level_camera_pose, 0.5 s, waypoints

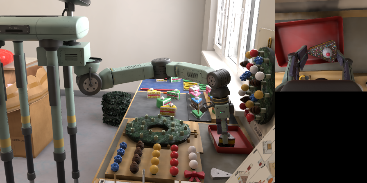R 361 507 1071, 17 98 -3, -17 0 -99, 83. Base. Camera 553, 0 29 96, 100 -1 0
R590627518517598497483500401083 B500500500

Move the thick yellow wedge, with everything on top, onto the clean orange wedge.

R590619518517598497483500401077
